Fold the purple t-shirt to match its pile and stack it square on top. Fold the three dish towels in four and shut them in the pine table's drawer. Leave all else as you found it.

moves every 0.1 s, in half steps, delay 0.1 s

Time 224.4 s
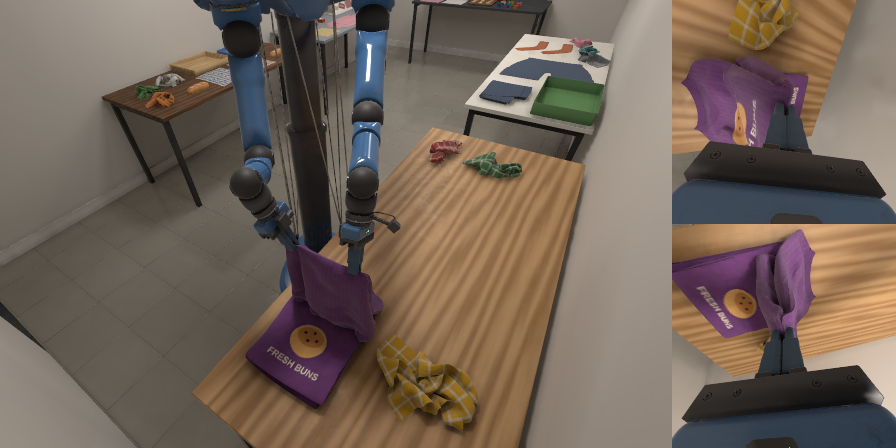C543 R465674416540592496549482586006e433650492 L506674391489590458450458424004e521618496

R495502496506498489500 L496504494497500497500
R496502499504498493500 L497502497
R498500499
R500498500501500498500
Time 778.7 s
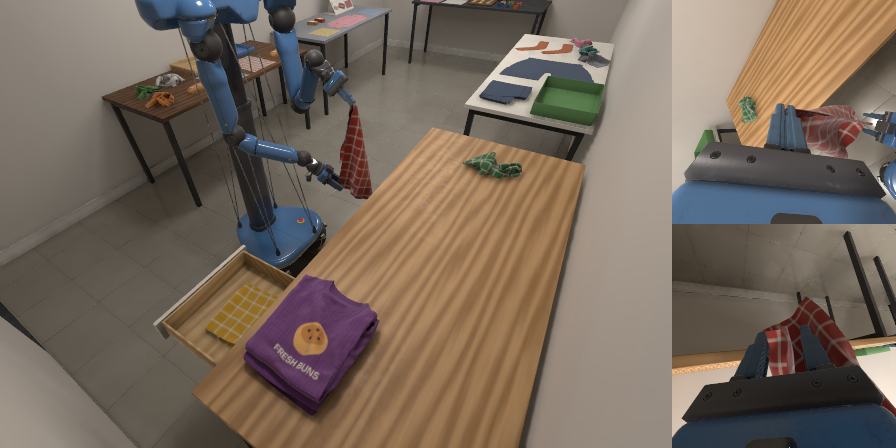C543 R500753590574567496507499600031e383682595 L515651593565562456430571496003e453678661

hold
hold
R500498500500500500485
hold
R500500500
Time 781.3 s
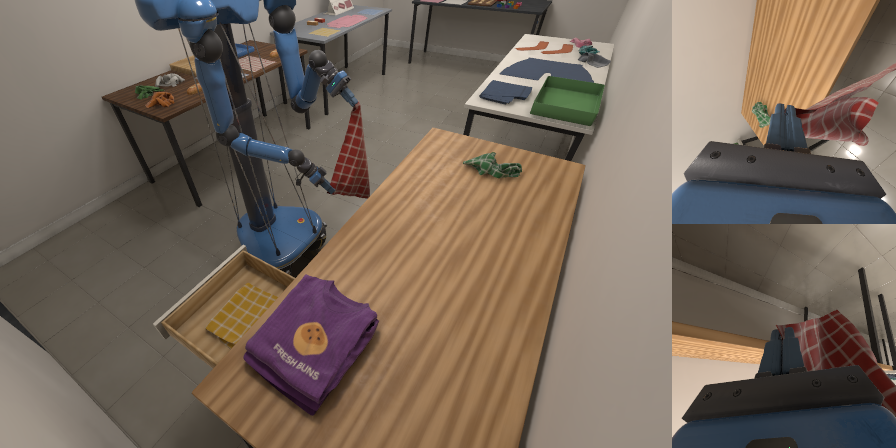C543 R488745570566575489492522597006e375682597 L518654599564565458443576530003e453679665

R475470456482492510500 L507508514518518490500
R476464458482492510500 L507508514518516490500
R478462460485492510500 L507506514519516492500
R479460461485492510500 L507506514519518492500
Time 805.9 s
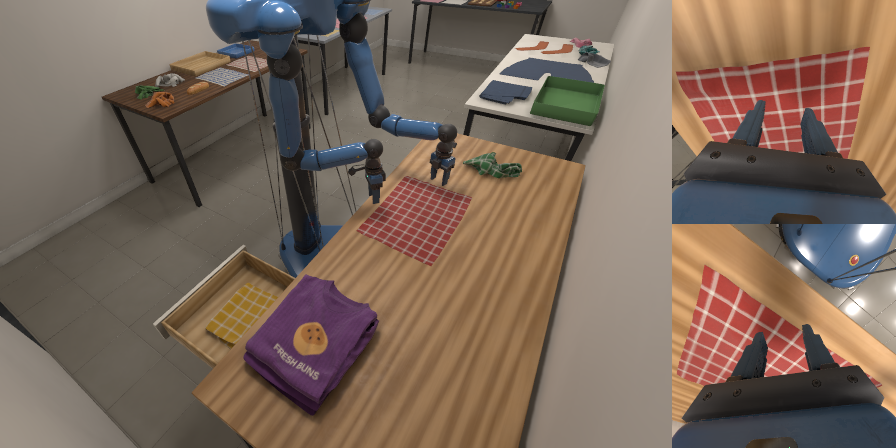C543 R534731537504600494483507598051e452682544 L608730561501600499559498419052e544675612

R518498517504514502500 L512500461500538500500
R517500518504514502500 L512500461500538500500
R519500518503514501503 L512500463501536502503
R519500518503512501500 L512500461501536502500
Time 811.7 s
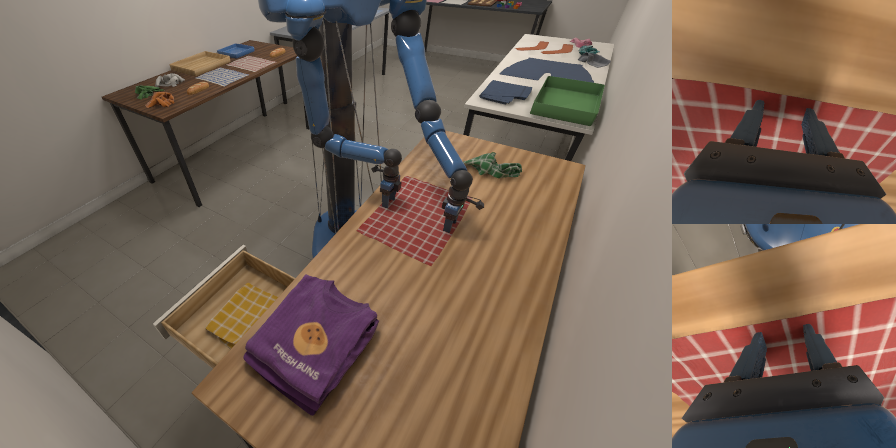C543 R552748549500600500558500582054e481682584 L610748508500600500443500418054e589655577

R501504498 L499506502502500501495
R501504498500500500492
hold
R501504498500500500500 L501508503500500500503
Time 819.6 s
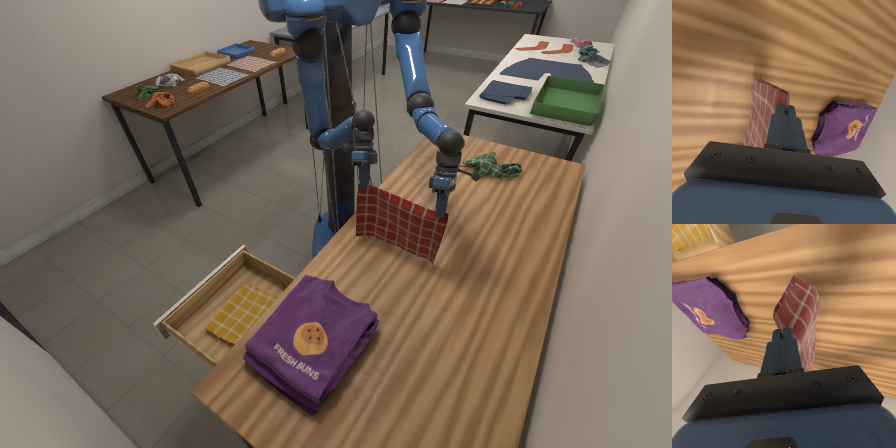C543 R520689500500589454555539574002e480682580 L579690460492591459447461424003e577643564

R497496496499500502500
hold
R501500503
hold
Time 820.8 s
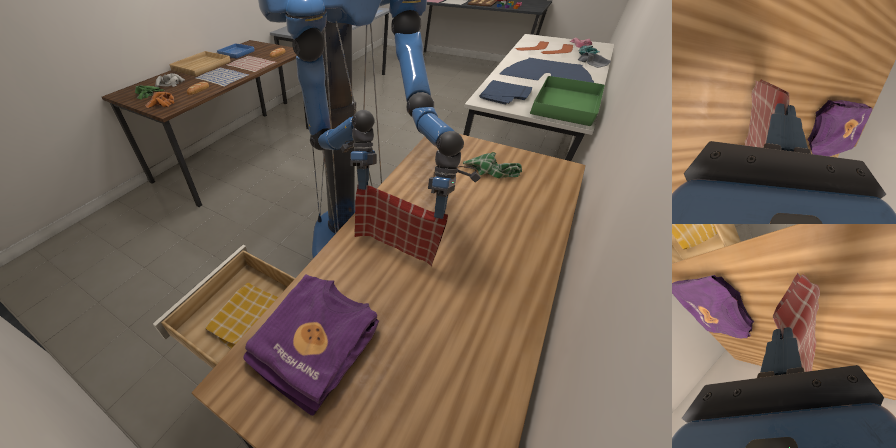C543 R519689499499588453555540573002e480682580 L578689459491590458448460425003e576642563

hold
hold
hold
hold
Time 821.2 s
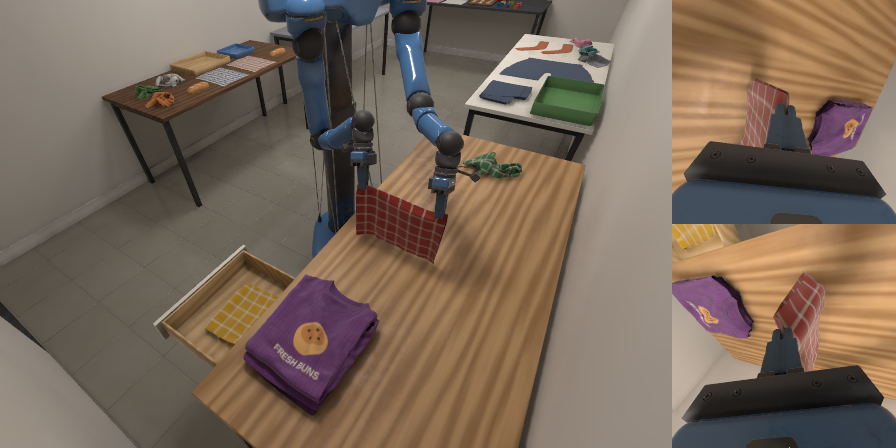C543 R519689499499588453555540573002e480682580 L578689459491590458448460425003e576642563

hold
hold
hold
hold
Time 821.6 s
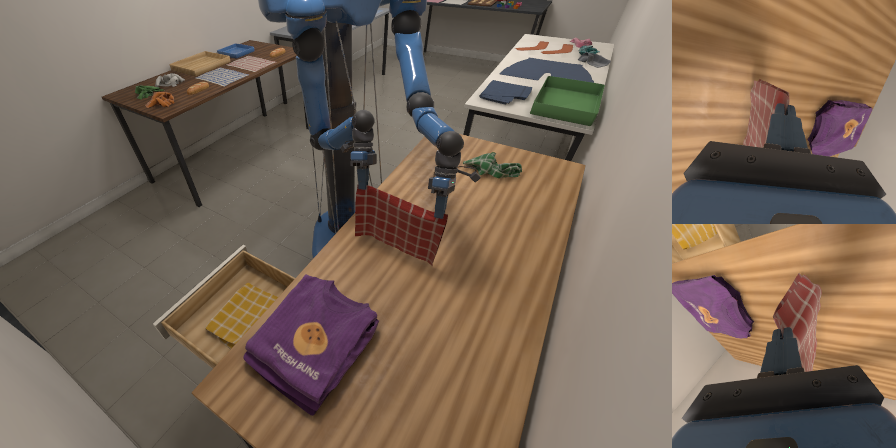C543 R519689499499588453555540573002e480682580 L578689459491590458448460425003e576642563

hold
hold
hold
hold
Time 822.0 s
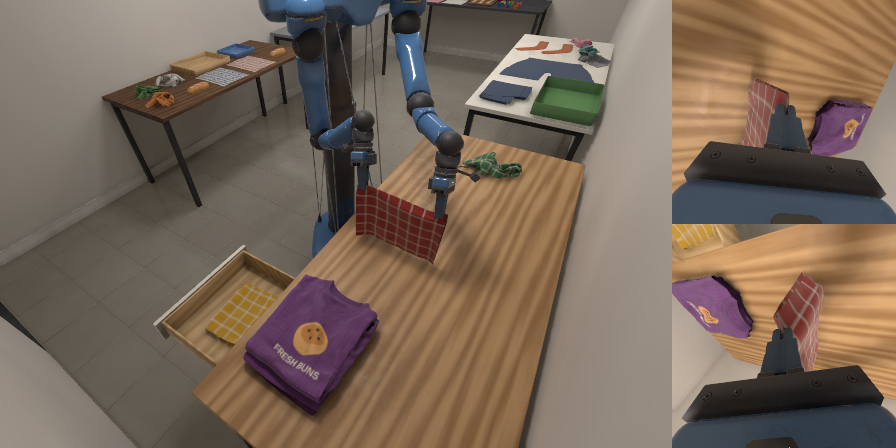C543 R519689499499588453555540573002e480682580 L578689459491590458448460425003e576642563

hold
hold
hold
hold
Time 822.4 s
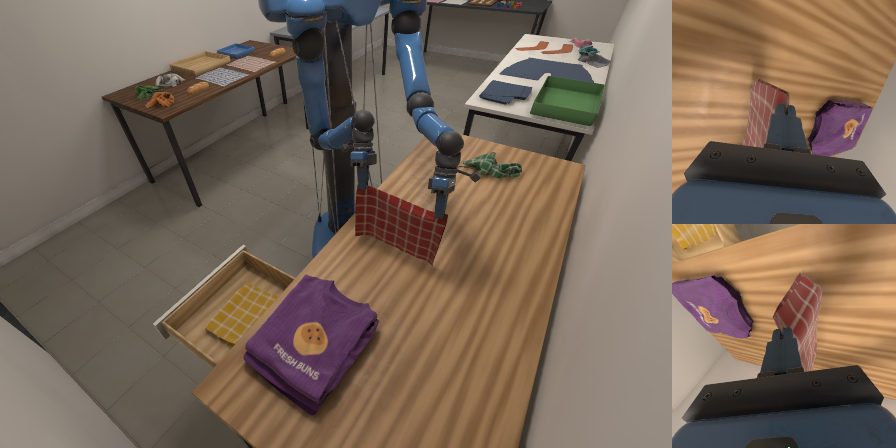C543 R519689499499588453555540573002e480682580 L578689459491590458448460425003e576642563

hold
hold
hold
hold
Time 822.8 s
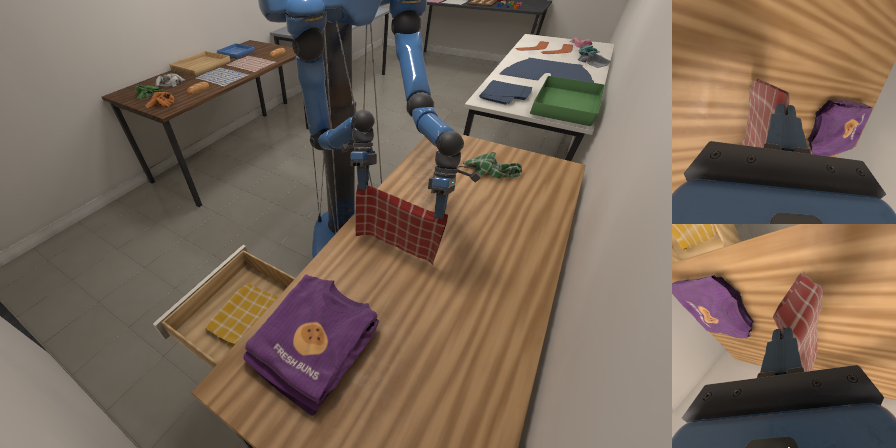C543 R519689499499588453555540573002e480682580 L578689459491590458448460425003e576642563

hold
R501516503501500503500 L501514503
R504532505503500506500 L503528506501502503500
R509536514505502507500 L509534516503502504500
R516534525505502507500 L517532527503502504500
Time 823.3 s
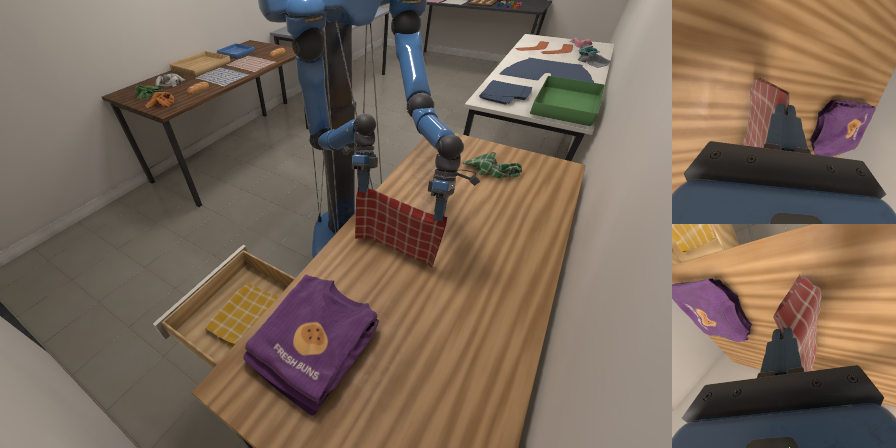C543 R520693500496589454554540574002e480682580 L579693460490590458447460425003e577643563

R525530538503502506500 L526528541503502504500
R533524549503502506500 L532524551503500504500
R534522552504500505500 L534524552503500504500
R529526547504500505500 L531526548502502505500
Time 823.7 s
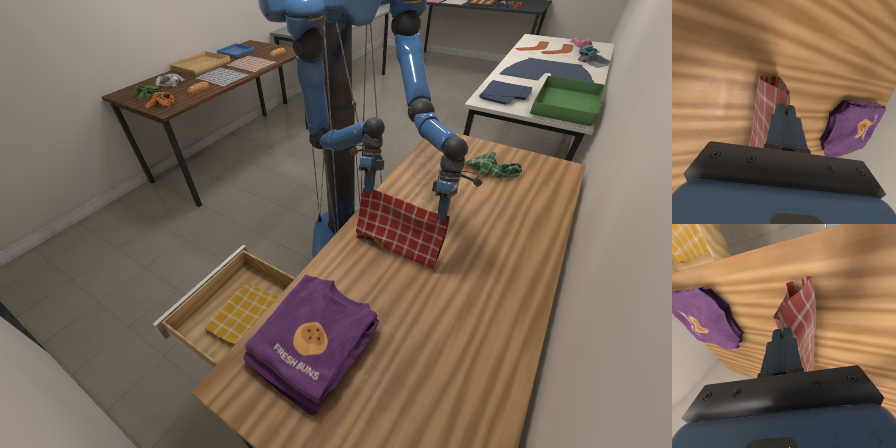C543 R526700509491590457553541574002e479682583 L585700469487591460448460425003e579651570

R528530545504502505500 L528530545503502504500
R527532544504502505500 L528532542503500504500
R528534542503500504500 L528532542503500504500
R528534542503500504500 L528534542503502504500
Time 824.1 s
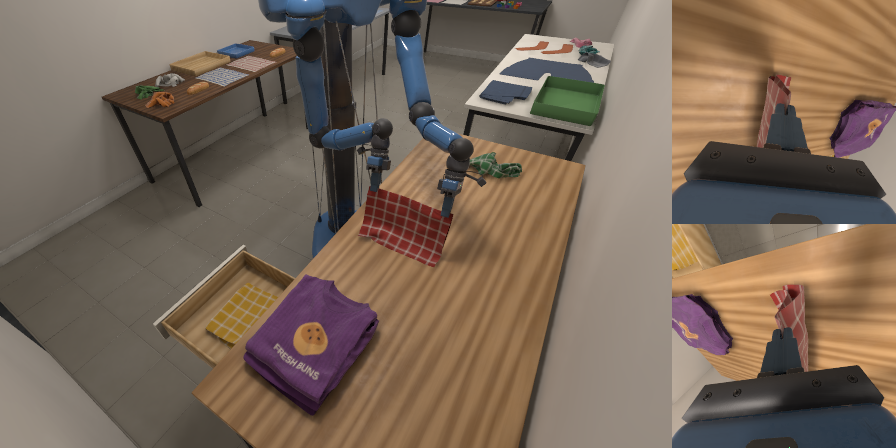C543 R532707519487591460552541575002e479682585 L591707479484591462449459424003e583658578

R526536541503502504500 L528536542503502504500
R525536538503502504500 L524538540503500504500
R524538535503500504500 L525540538501500503500
R524542535503500504500 L524542535500500504500
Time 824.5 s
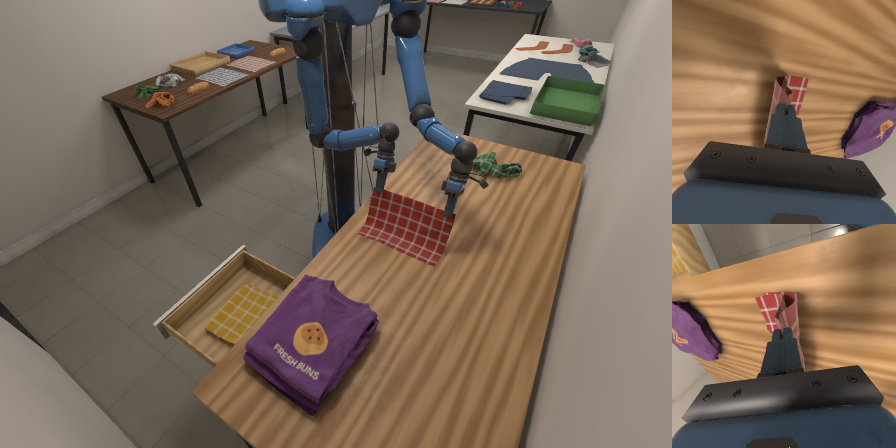C543 R538715527483591461552541575002e479682585 L597715488481591464449460424003e585663585

R524544535501500503500 L524542535500500504500
R522544535501500503500 L522544535501502503500
R522544535503500504500 L522544536501502503500
R522544535503502504500 L524542535501500503500
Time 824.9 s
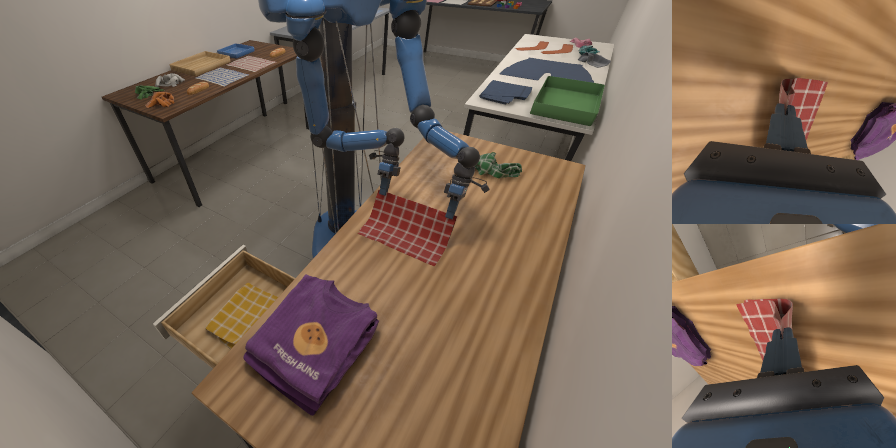C543 R543725535481591462551542575002e480682585 L603725496478591464450458424003e587667591

R522544535501502503500 L522544535
R522544535501500503500 L522546535499500502500
R521544534501500503500 L522544535
R521542534501500503500 L522544535497500501500
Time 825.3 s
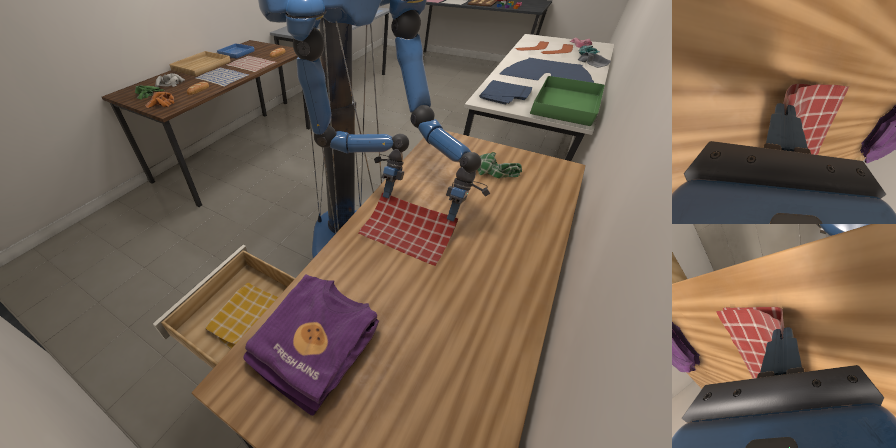C543 R548735543478590463550543575002e484682585 L608735504477591464450458424003e588669596

R522540535500500504500 L522540536
R522538535 L523538537497498501500
R519528528497500501500 L519528528
R512518520 L514518521499500502500
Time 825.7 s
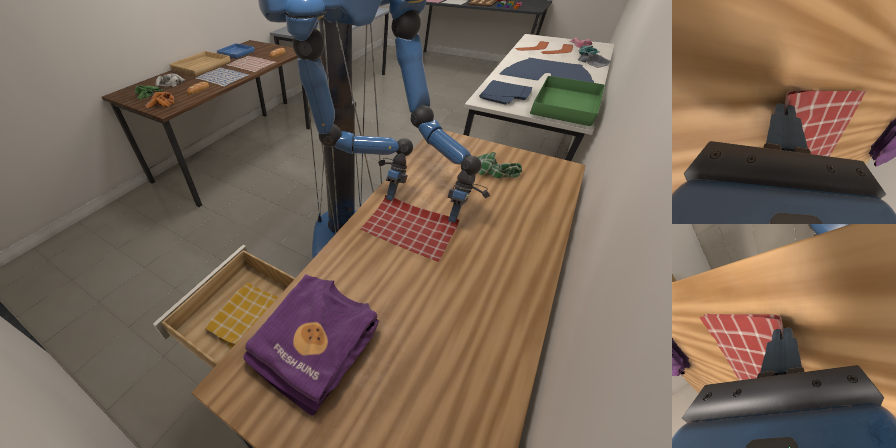C543 R553744550475589462549545575002e489681585 L613744512476590462451456425003e589672601

R506508510 L506508510
L501502503
hold
hold
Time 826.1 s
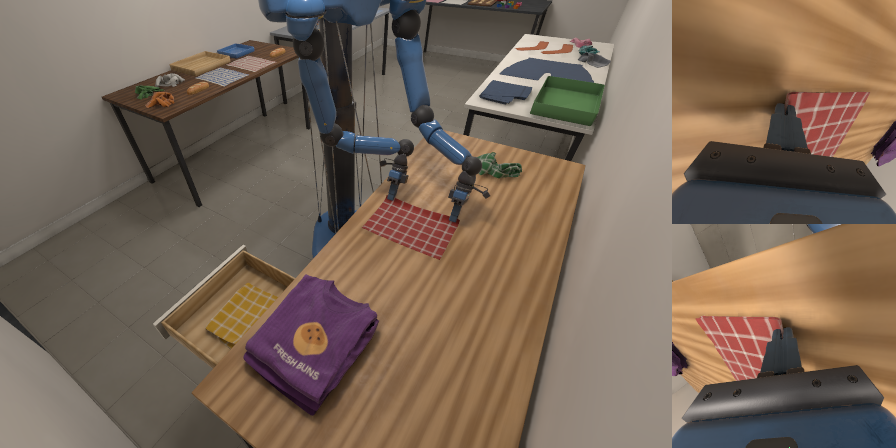C543 R554746552475589462549545574002e491681585 L614746513476589462451455425003e590672603

hold
R501500503503500499510 L502500501501500498510
R503500504506500497516 L502500501505500496516
R503500504510500494500 L501500503510502494500
R503500504513500493521 L501502503513502493521
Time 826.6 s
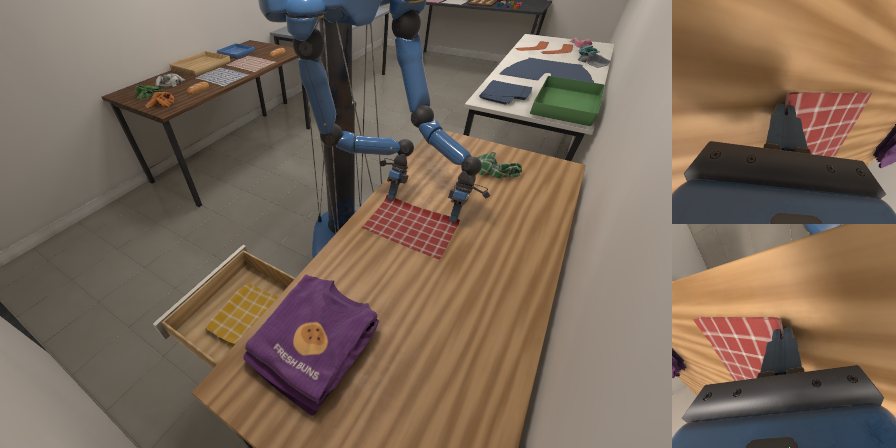C543 R555746553477591465550542576004e490681585 L614746514478591465450458424003e590672601

R503500504514500491500 L502502505514500491500
R503500506514500491503 L503500506514500491507
R504500509514500491500 L505500507514500491500
R506500510514500491500 L508500511514500491500
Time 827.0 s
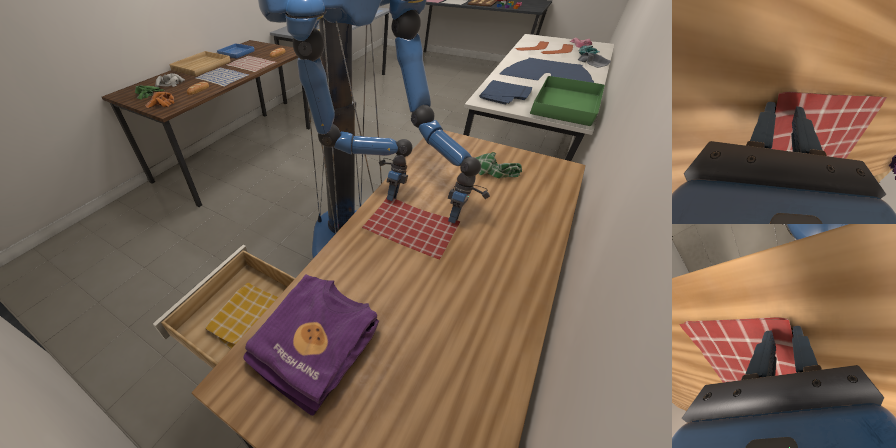C543 R555746554482595473552532579026e488681585 L615746515483595474448468421027e589671599

R509502514514500491500 L509500516514500491500
R511502517514500491503 L511502517512500490503
R514500521512500490500 L513502518512500490500
R514500521511500492500 L514500521513500493500
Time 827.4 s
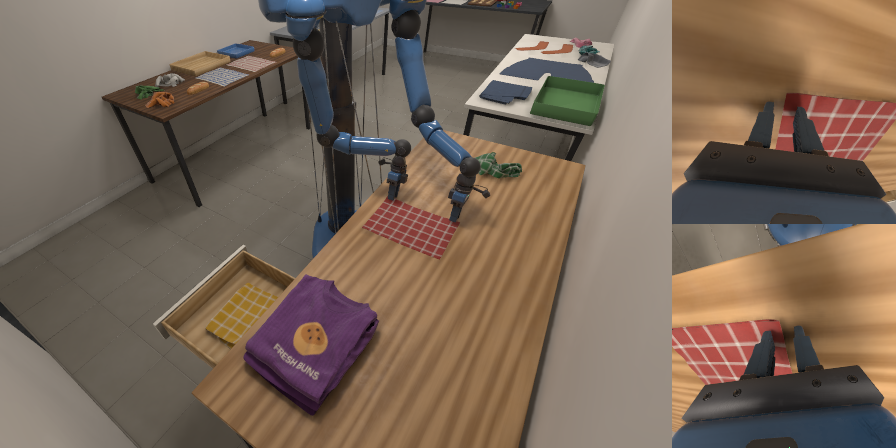C543 R557746557489598484554520582029e487681585 L617746518489598483446480418030e589670598

R512500520511500492500 L512498520510500494500
R511498517510500494500 L511498517510500494500
R507498513507500495500 L509498514507500495500
R505498507506500497500 L504498509505500496500
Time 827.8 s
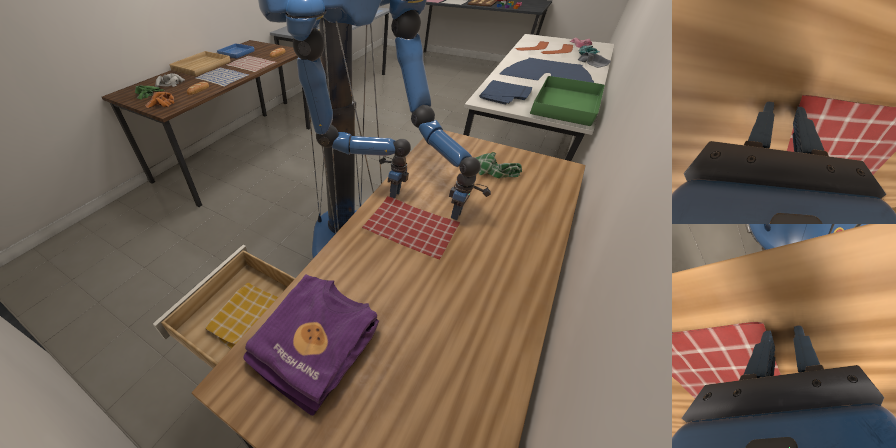C543 R560746561494599492555510583029e486681585 L620746522495599492445490417030e589670597

R502500505 L502498505
hold
hold
R500498500
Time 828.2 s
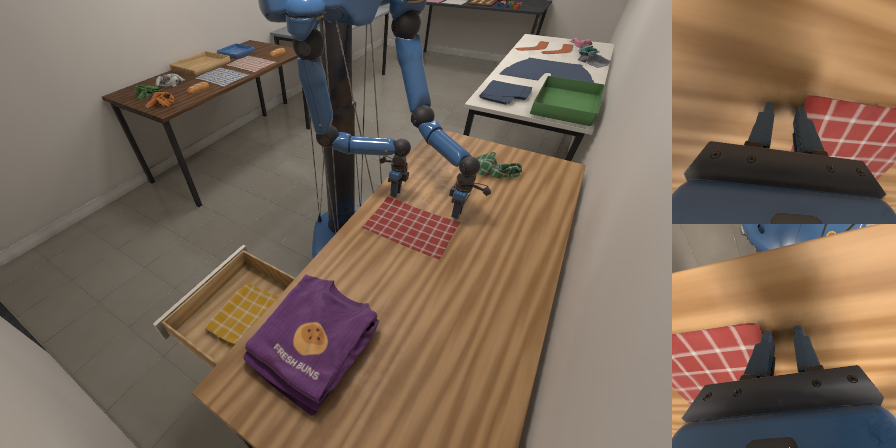C543 R561746562496600495555507583029e486681585 L620746523496600494445493417030e589670597

R499496497500500500503 L500498500502498501503
R497480494502496496500 L499482502504494500500
R494464486505490496506 L500464504506490497506
R487454473507484495500 L498454508507484495500
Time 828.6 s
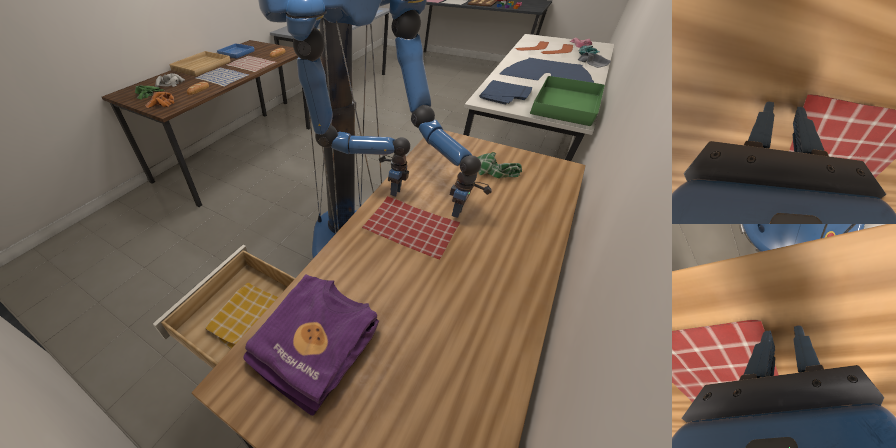C543 R560743561498600496553505585029e485681585 L620743523497600496448495415030e589670597

R484452462507478495505 L494452511509478496508
R482458452505470498500 L491460513505472498500
R482466441502466501505 L489468517503466499505
R484474433499466502500 L487474520502464501500
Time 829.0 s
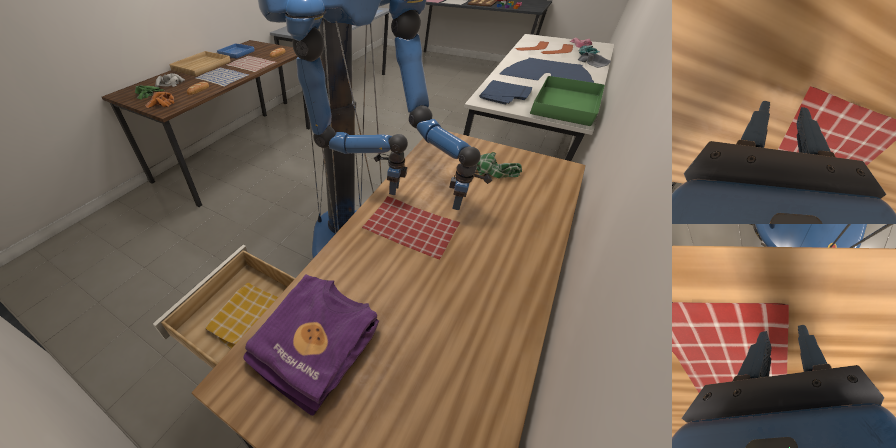C543 R556733550501600500532499595045e484681583 L619733527500600500468500405045e586672600

R485478431497464501506 L485478519502464501505
R486482432500464500500 L483484518500466500500
R487486434500466500505 L479486518500466500506
R490490438497466501500 L475490516500464500500
